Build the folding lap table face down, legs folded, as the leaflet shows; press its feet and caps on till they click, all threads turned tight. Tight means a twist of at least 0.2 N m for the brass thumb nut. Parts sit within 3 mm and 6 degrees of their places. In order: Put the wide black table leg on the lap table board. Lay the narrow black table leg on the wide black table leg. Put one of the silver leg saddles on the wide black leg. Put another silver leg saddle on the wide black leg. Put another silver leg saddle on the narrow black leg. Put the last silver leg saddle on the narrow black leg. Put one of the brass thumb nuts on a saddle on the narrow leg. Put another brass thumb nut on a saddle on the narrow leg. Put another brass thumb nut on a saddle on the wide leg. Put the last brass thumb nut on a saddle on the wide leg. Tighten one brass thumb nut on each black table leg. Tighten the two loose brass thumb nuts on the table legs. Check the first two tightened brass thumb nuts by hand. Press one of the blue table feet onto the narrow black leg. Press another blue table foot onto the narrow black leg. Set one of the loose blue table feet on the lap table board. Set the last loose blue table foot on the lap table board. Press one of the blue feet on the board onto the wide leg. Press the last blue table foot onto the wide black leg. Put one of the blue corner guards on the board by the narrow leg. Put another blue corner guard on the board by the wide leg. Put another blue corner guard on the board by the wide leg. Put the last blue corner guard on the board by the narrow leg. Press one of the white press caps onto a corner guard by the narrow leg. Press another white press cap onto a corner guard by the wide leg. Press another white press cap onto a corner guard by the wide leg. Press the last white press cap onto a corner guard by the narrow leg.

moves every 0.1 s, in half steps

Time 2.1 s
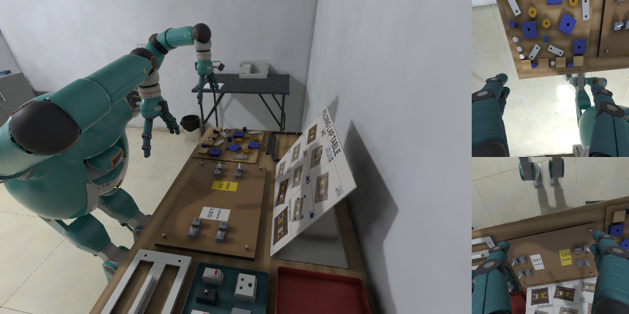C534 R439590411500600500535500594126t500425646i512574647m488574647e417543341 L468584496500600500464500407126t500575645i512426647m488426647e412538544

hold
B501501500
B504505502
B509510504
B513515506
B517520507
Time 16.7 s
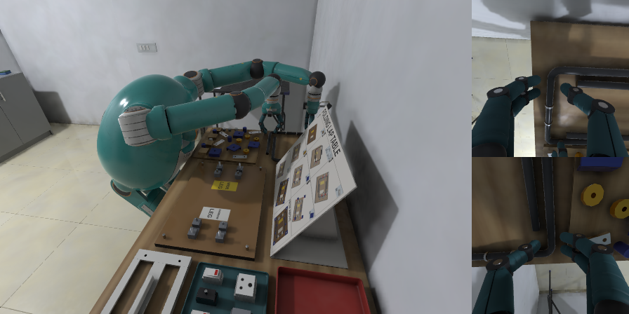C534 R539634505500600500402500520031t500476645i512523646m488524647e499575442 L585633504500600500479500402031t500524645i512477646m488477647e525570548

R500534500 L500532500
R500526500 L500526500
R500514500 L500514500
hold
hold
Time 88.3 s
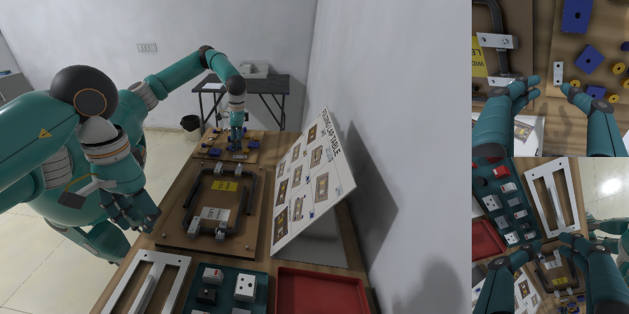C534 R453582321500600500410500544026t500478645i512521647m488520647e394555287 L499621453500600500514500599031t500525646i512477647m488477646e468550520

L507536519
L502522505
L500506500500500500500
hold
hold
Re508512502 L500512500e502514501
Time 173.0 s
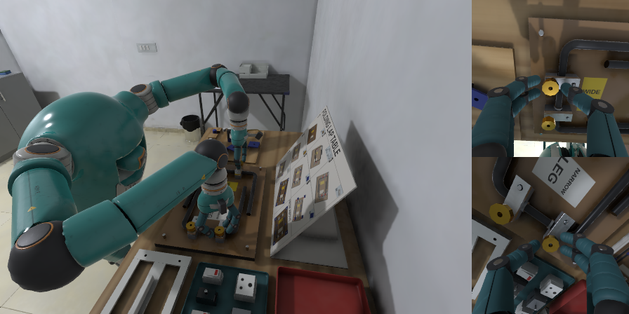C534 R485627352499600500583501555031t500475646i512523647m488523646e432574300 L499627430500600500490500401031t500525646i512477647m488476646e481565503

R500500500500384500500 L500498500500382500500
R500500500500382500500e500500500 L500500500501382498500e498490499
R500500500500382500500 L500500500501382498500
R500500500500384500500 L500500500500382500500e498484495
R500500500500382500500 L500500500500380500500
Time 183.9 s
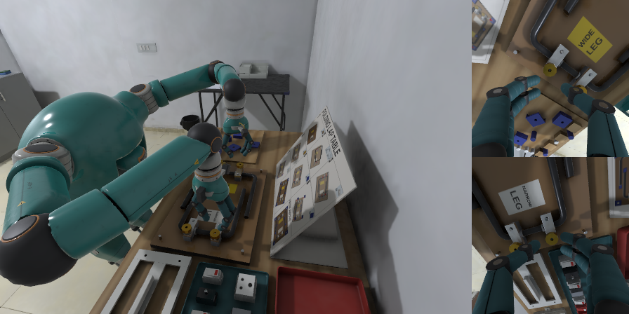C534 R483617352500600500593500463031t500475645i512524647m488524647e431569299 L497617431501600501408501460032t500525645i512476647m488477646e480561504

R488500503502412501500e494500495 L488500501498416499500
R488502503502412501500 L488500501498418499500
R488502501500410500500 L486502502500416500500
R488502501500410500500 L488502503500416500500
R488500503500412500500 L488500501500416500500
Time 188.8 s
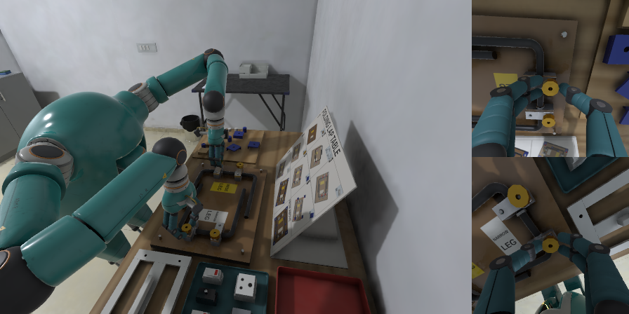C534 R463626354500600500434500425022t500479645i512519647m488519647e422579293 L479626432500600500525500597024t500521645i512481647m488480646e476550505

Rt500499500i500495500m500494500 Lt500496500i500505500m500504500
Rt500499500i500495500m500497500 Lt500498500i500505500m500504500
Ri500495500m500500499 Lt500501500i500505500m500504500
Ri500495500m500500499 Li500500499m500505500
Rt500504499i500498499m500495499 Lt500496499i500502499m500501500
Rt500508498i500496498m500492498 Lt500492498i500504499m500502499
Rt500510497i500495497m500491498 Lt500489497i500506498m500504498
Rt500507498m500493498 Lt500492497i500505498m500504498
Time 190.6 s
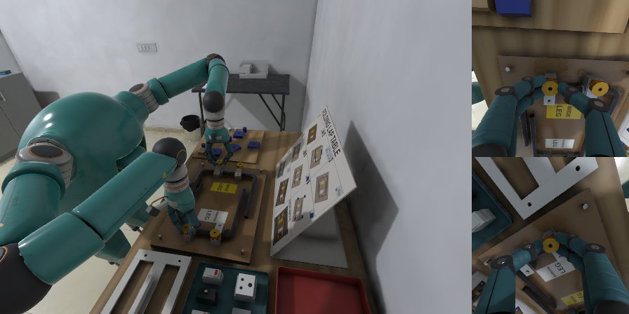C534 R463626354500600500432500574017t500481645i512514646m488515647e422577293 L480626432500600500594500465017t500519645i512485646m488485646e477556506

R502500501500612500500 L498500499502612501500
R502498501500612500500e498486499 L498500499500614500500
R502500501500612500500 L499500502499612502500
R503500499500612500500 L499500502500612500500
R503498499500614500500 L500500500500614500500e501506503
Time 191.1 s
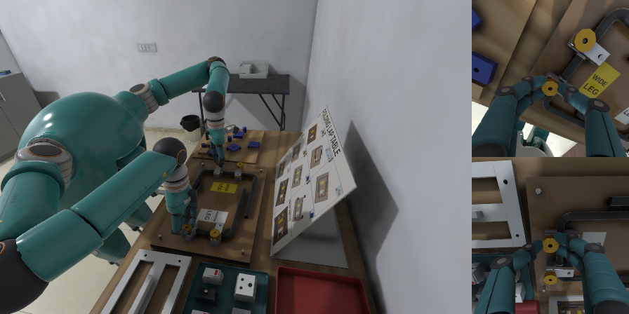C534 R463626354500600500529500596017t500481645i512514646m488515647e422575293 L480626432500600500518500402017t500519645i512486647m488485646e478559507

R501498498500614500500 L499500502500612500500
R501500498500612500500 L499500502502612501500
R501500498500612500500 L499500502502612501500
R501498498500612500500 L499500502500612500500e501510503
R501500498500614500500 L499500502500612500500
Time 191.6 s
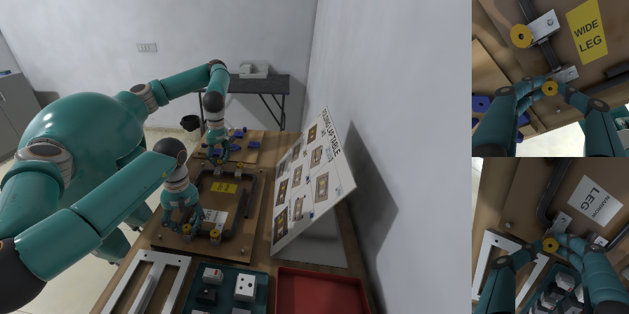C534 R463626354500600500597500523017t500481645i512514647m488515647e421574293 L480626432500600500424500435017t500519645i512485647m488485646e479561507

R501500498500614500500e496490498 L499500502500612500500
R501498498500612500500 L499500502502614501500e501506503
R500498500500612500500 L499500502502612501500
R500500500500614500500 L500500500502612501500
R500500500500614500500 L500500500500612500500e502510501
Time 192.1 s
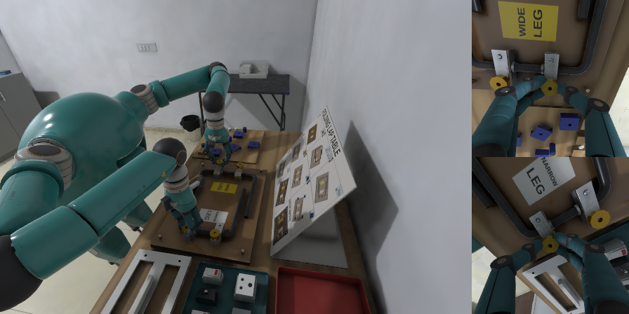C534 R463626354500600500569500428017t500481645i512513646m488515647e421572293 L479626432500600500405500533017t500518645i512485647m488485646e479564507

R500498500500612500500 L502500501499614502500
R500498500500612500500 L500500500500612500500
R500500500500612500500 L500500500500612500500e500504500
R500498500500588500500m500493498 L500498500500588500500
R500498500500542500500t500510496i500493497 L500498500500544500500
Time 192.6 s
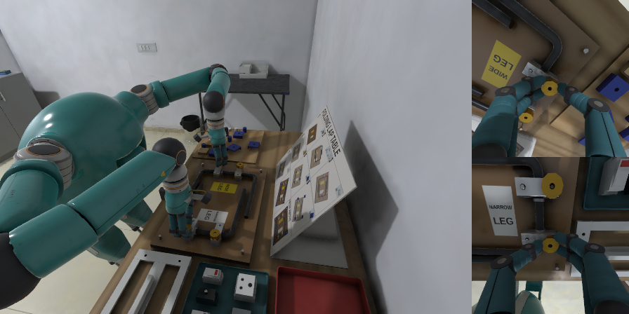C534 R463626354501600500479500402017t500481645i512514647m488515647e421571292 L479626432500600500474500597017t500518645i512485647m488484646e479566507

Rt500508497i500494498m500494498 L500500500
R500500500500502500500t500507498i500495498
Rm500494498
hold
Rt500503499i500498499m500497499 Lt500495499i500504499m500503499
Rt500500499i500499500m500499500 Lt500499500i500501500m500501500
Rt500499500i500501500m500502500 Lt500502500i500498500m500498500
Rt500498500i500503500m500503500 Lt500503500i500497500m500497500
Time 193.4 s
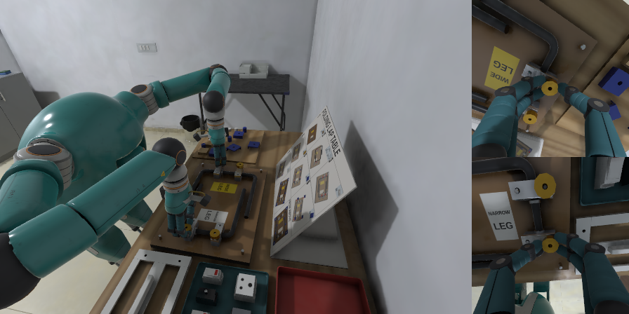C534 R463626354500600500474500403019t500479645i512514647m488516647e421571292 L480626432500600500479500598019t500520646i512484647m488484647e479566507

Rt500497500i500504500m500504500 Lt500504500i500496500m500496500
Rt500494500i500509500m500508500 Lt500505500i500492500m500494500
Rt500496500 Lt500503500i500494500
Rt500499500i500505500m500504499
hold
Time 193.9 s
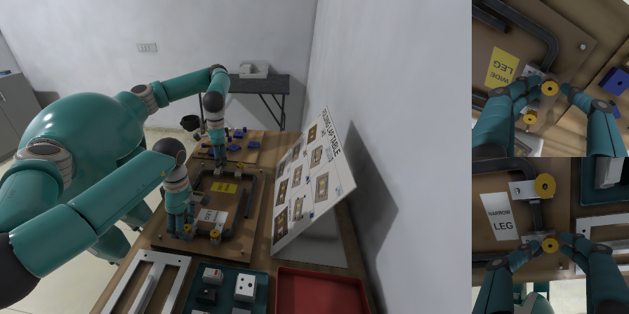C534 R463626354500600500474500403032t500474646i512523647m488524647e421571292 L479626432500600500479500598031t500525646i512477647m488477647e479566507

hold
R500500500500472500500e501496498 L500500500500474500500
R500500500500426500500 L500500500500426500500
R500500500500392500500 L500500500500394500500
R500500500500382500500e502502501 L500500500500384500500e498490499
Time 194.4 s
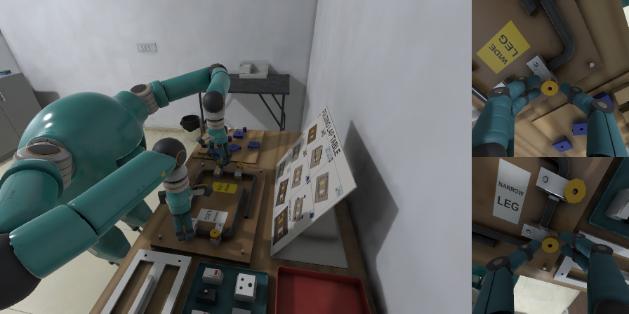C534 R463626354500600500531500405031t500475646i512523647m488524646e421572292 L479626432500600500430500571031t500525646i512476647m488477647e479565507

R500500500500380500500 L500500500500380500500
R500498500500380500500 L500500500500380500500
R500500500500378500500 L500500500500380500500e498490499
R500500500500378500500 L500500500500382500500
R500502500500380500500 L500498500500382500500e497486497
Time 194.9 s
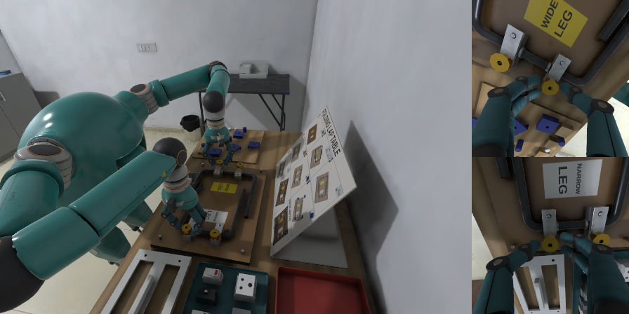C534 R463626354500600500599500487032t500475646i512523647m488524646e421573293 L479627432500600500405500469031t500525646i512476647m488477647e479563507

R500500500500380500500e502502501 L500500500500380500500
R500500500500380500500 L500500500501382498500
R500500500500380500500 L500500500501382498500
R500500500500380500500 L500500500498380499500e496484500
R500500500500380500500 L500500500498380499500
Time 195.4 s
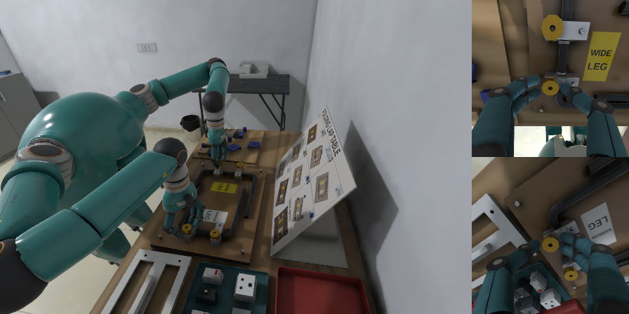C534 R463626354500600500556500583031t500475646i512523647m488524646e422575293 L480626432500600500485500401031t500525646i512476647m488477647e478559507

R500500500500378500500 L500498500500382500500
R500502500500380500500e502504501 L500500500500382500500
R502500501501380498500 L500500500500380500500
R500500500501380498500 L500500500500380500500e497486497
R500500500500380500500 L500498500500382500500
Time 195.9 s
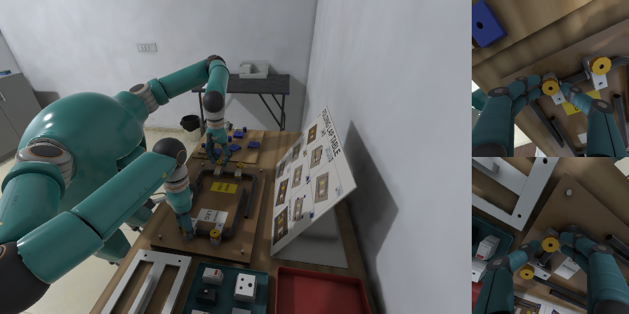C534 R463626354500600500450500587031t500475646i512523647m488524646e422576293 L480626432500600500581500442031t500525646i512476647m488477647e478557506

R500500500498378499500 L500500500500382500500
R500500500500378500500 L500502500500380500500e496486498
R500500500500380500500e500502500 L500500500500380500500
R500502500500380500500 L500498500500380500500
R500500500500380500500 L501500498500382500500
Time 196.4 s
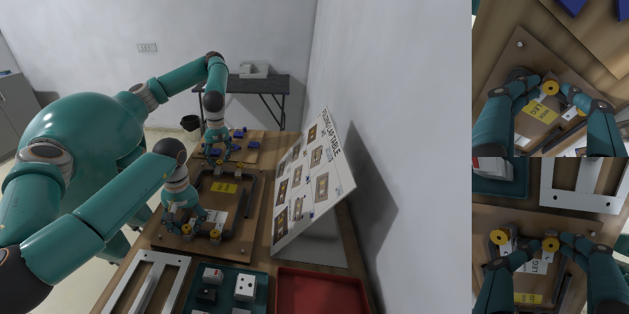C534 R463626354500600500400500493031t500475646i512523647m488524646e422578293 L479626432500600500588500547031t500525646i512476647m488477647e477553506

R500500500500380500500 L500502500500382500500
R500500500501378498500e498500499 L500500500500380500500e495484496
R500500500501406498500 L500498500500408500500
R500500500500454500500 L500498500500454500500
R500500500
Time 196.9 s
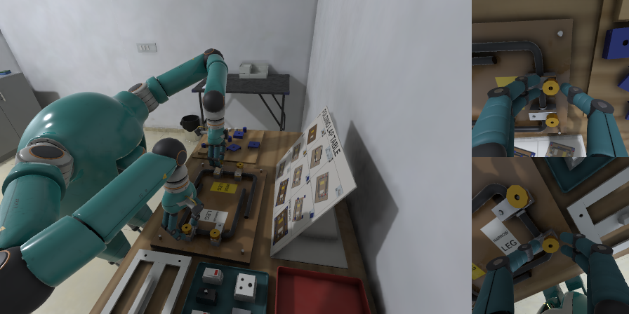C534 R463626354500600500433500426031t500475646i512523647m488524646e422579293 L479626432500600500532500595031t500525646i512476647m488477647e476550505

hold
hold
Rt500505500i500494500m500496500 Lt500494500i500506500m500505500
hold
Rt500505500m500496500 Lt500494500i500506500m500505500
Ri500494500m500496500 Lt500499500i500506500m500505500
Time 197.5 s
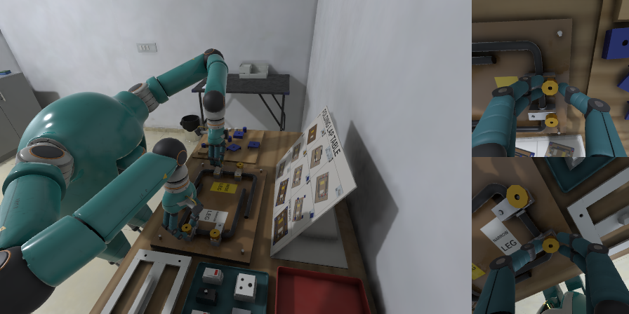C534 R463626354500600500433500426023t500479646i512518647m488520646e422579293 L480626433500600500533500595021t500520646i512482647m488481647e476551505

Rt500500499i500494500m500496500 Lt500500499i500506499m500505500
Ri500494500m500496501 Li500501499m500505500
Ri500500499m500496500 Lm500506500
Rm500495500 Lt500496499i500503499m500501499
Rt500499500i500497499m500499499 Lt500492498i500507498m500503498
Rt500503500i500493499m500497499 Li500506499
Rt500507498i500491498m500494498 Li500506498m500504498
Rt500506498i500493498m500495498 L500500500t500492497i500506498m500505498
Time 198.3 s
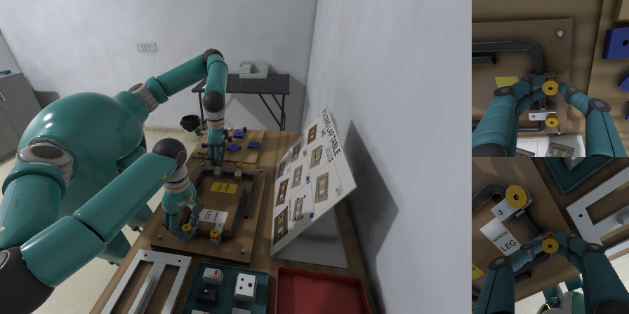C534 R463626354500600500433500426019t500479645i512514647m488516647e422579293 L480626432500600500533500595019t500520646i512484647m488485646e476551505

R502500501500524500500t500506498i500493497m500494498 L500500500500524500500i500507498
R502500501500568500500t500506498i500492497 L500500500500568500500
R499500502500600500500t500507498m500493498 L500500500500600500500e503508499
R501500503500612500500i500492497m500492497 L500500500500610500500
R501500503500614500500t500508497m500491497 L500500500500612500500t500492497i500507498m500506498
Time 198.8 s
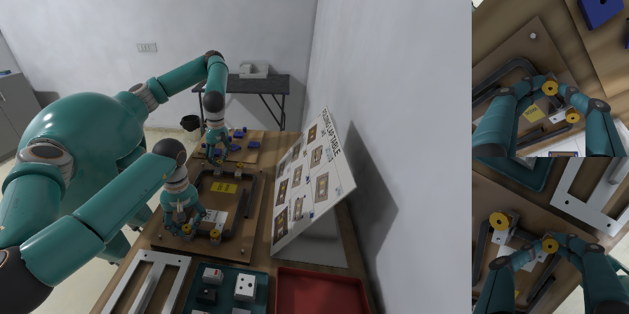C534 R463627354500600500402500480018t500480645i512513647m488516647e422578293 L480626432500600500582500557018t500520645i512485647m488485646e477553505

R501498503500612500500 L500500500500612500500t500490497i500508498
R502498501500612500500e500488500 L500500500500612500500i500508497m500507498e503508499
R502500501500612500500 L500500500500610500500
R502500501500614500500 L500500500500612500500
R504498502500614500500 L500500500500612500500
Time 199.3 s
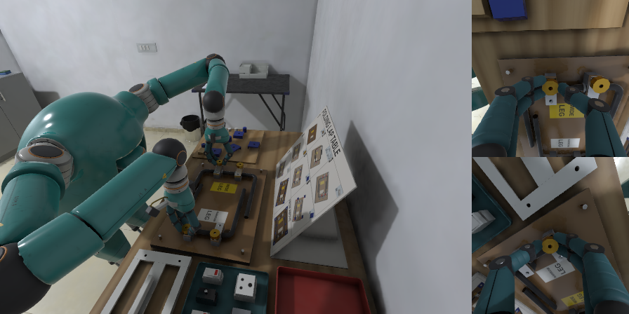C534 R463627354499600500433500574018t500480645i512513646m488516647e422577293 L480626432500600500591500458017t500520645i512485647m488486646e477556506

R504498500500614500500 L500500500500612500500e502508501
R503498499498614499500 L500500500500612500500
R503498499498614499500 L500500500502612501500
R503500499500614500500e498490499 L500500500502612501500e503506499
R503498497500614500500 L500500500499612502500
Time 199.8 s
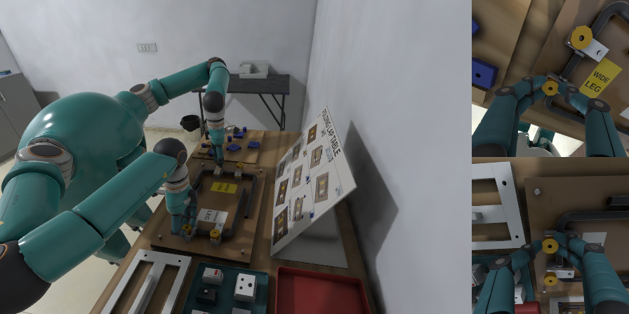C534 R463627355499600500531500595018t500480645i512513646m488515646e422575293 L480626432500600500510500401017t500520645i512485647m488486646e478559506

R503498497500614500500 L500500500499610502500
R503498497500614500500 L500500500500610500500
R502498496498614499500 L497500501500612500500e501508503
R502498496498614499500e496488498 L497500501500612500500
R499498497500612500500 L499500502500612500500
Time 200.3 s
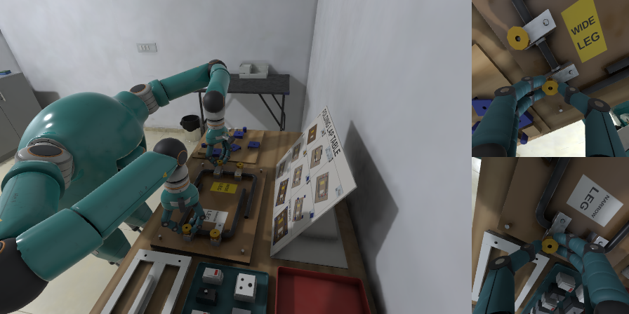C534 R463627355500600500598500522018t500479645i512513646m488515646e421574293 L480626432500600500420500440017t500519645i512485647m488486646e479561507

R499498497500614500500 L499500502500612500500
R499498497499612502500 L499500502502610501500e502508501
R499498497499614502500 L499500502502612501500
R499498497500614500500 L499500502500612500500
R498498499500614500500e496488498 L499500502500612500500e501508503
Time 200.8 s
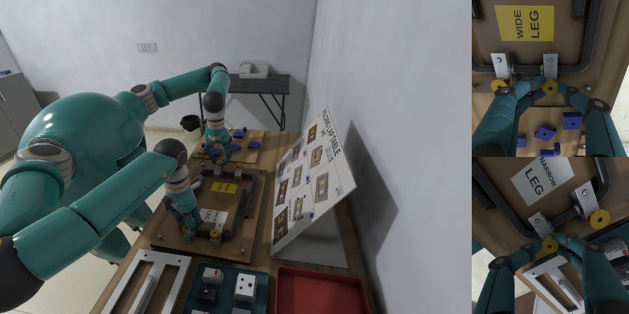C534 R463627354500600501568500427018t500479645i512513646m488515646e421573293 L480626432500600500407500538017t500519645i512485647m488486646e479565507

R498498499500612500500 L499500502500612500500
R498498499500612500500 L500500500500612500500
R497498501499612502500 L500500500500612500500e500508500
R499498502499588502500 L500500500502586501500
R499498502500544500500 L499500502502542501500
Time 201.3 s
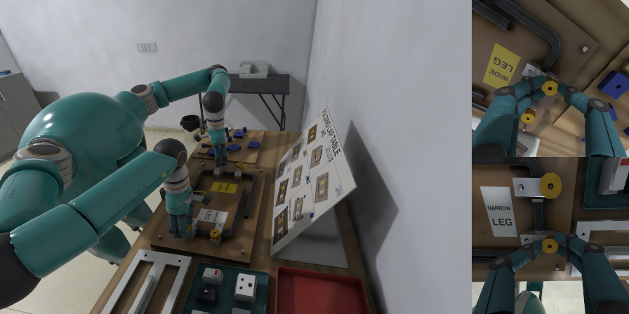C534 R463627354500600500478500403018t500479645i512513646m488515646e421571293 L480627432500600500479500598017t500519645i512485647m488485646e480566507

L499500502500512500500
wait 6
Rt500504499i500497499m500496499 Lt500495499i500504499m500504499
Rt500501500i500499500m500499500 Lt500501500i500501500m500501500
Rt500498500i500502500m500501500 L499500502t500502500i500499500m500499500
Rt500497500i500503500m500503500 Lt500503500i500497500m500497500
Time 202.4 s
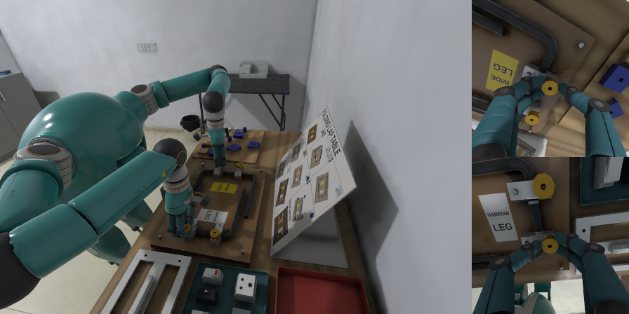C534 R463626354500600500472500404020t500478645i512514647m488517647e421571293 L480626432500600500484500599020t500521646i512484647m488484647e480567507

Rt500496500i500504500m500504500 Lt500504500i500496500m500496500
Lt500504500i500493500m500493500
Rt500500499 Lt500502500i500493500m500493500
Rt500501500i500506500m500504500 Li500496500
Lm500498500
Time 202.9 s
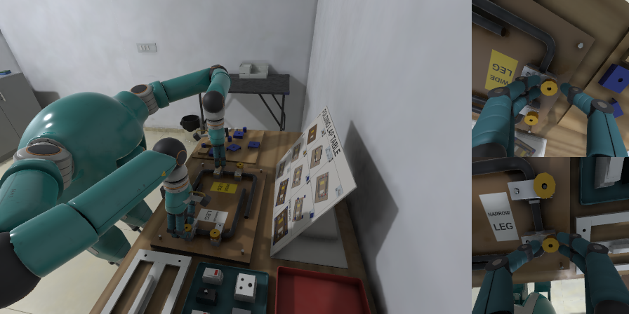C534 R463626354500600500473500404027t500476645i512519647m488521647e421571293 L479627433500600500484500599031t500524646i512476647m488476647e479567507

Rt500500501
R500500500500474500500 L500500500500474500500
R500500500500426500500 L500500500500426500500
R500500500500392500500e498500499 L500500500500392500500e496488498
R500502500500380500500 L500500500500382500500
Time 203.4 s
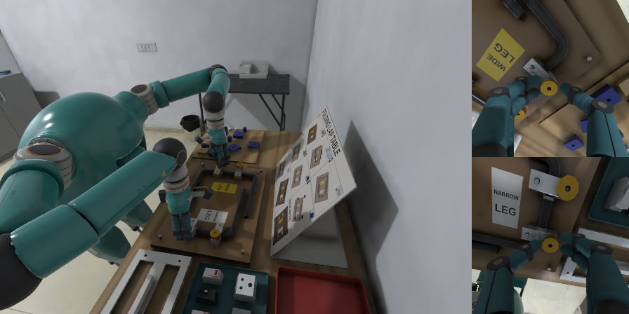C534 R463626354500600500519500402031t500476646i512523647m488524647e421572293 L479627433500600500441500581032t500525646i512476647m488476647e479566507

R500500500500378500500 L500498500500380500500
R500500500500380500500 L500500500500380500500e497488501
R500500500500380500500 L500500500501380498500
R500502500500380500500e502504501 L500500500501382498500
R500500500500380500500 L500500500500380500500
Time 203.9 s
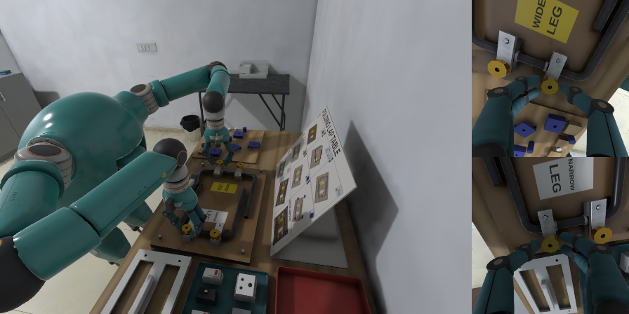C534 R463627354500600500596500474031t500476646i512523647m488524647e421573293 L479627433500600500401500484032t500525646i512476647m488476647e479563507

R500498500500378500500 L500500500498380499500e497490503
R500500500500378500500 L500500500500380500500
R500502500500378500500e500502500 L500500500500380500500e496484498
R501500498500380500500 L501500498501380498500
R500500500500380500500 L500500500501380498500
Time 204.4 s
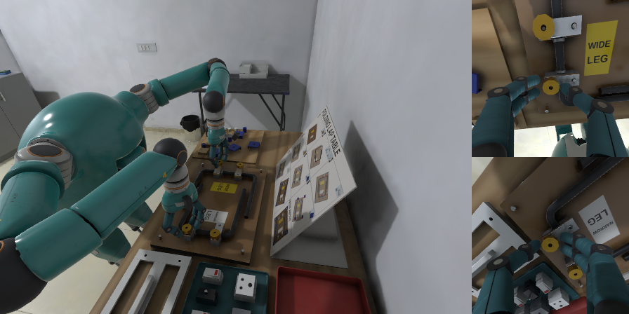C534 R463626354500600500565500576031t500476646i512523647m488524647e421574293 L479627432500600500471500404032t500525646i512476647m488476647e478560507

R500502500500378500500 L500500500500380500500
R500500500500378500500 L500500500500380500500e496484498
R500500500500380500500 L500500500500380500500
R500500500500380500500e500498500 L500500500500380500500
R500500500500380500500 L500500500500380500500
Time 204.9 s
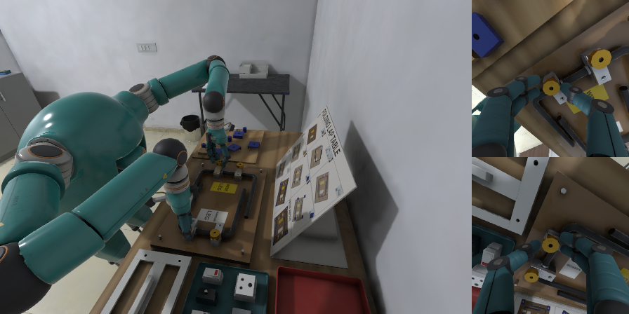C534 R463627354499600500461500592031t500476646i512523647m488524647e422576293 L479627433500600500573500431032t500525646i512476647m488476647e478557507

R500500500500378500500 L500500500500378500500
R500502500500378500500 L500502500500380500500e497490497
R500500500501380498500 L500500500501380498500
R500500500501378498500 L500498500501380498500
R500500500500378500500e500502500 L500500500500380500500e495484496
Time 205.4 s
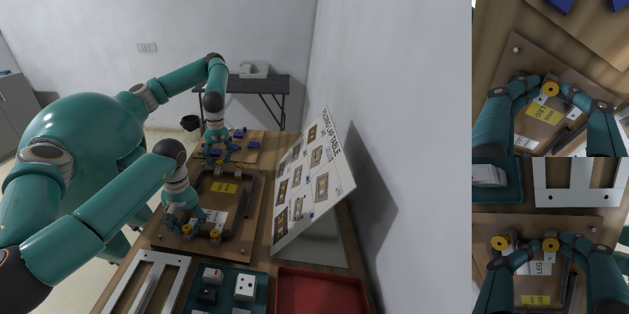C534 R463627354500600500400500504031t500476646i512523647m488524647e422578292 L479627433500600500593500536032t500525646i512476647m488476647e477554506

R500500500500380500500 L501500498500380500500
R500498500500380500500 L500500500500380500500
R500500500500406500500 L500500500500408500500
R500500500500454500500 L500500500500454500500
R500500500
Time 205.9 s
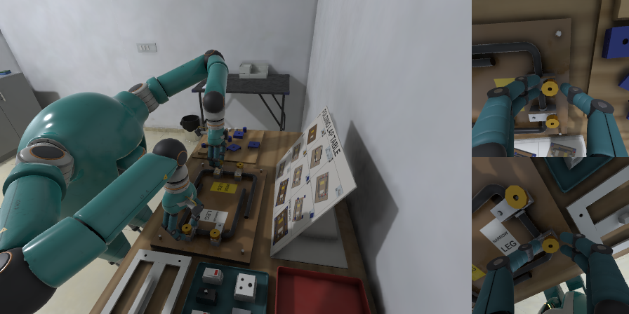C534 R463627354500600500433500426031t500476646i512523647m488524647e422579293 L479627433500600500533500594032t500525646i512476647m488476647e476551505

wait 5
L501500498
hold
hold
hold
Rt500505500i500494500m500494500 Lt500494500i500506500m500506500
hold
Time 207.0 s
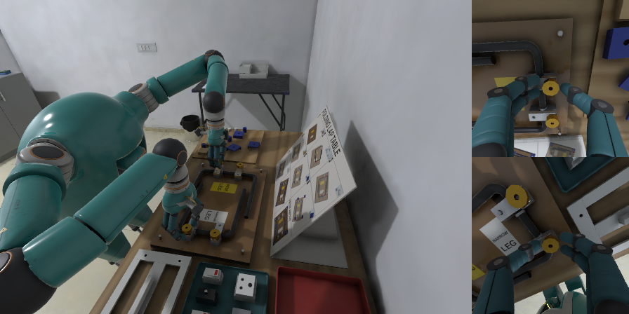C534 R463627354500600500433500426029t500477646i512522647m488523647e422579293 L479627432500600500533500594030t500523646i512477647m488477647e476551505

Rt500505500i500494500m500494500 Lt500494500i500506500m500506500
Rt500501500i500494500m500494500 Lt500500499i500506500m500506500
Ri500494500m500494500 Li500506499m500506499
Ri500499499m500493499 Li500506499m500506499
Rt500505498i500497498m500497498 Lt500498499i500501499m500501499
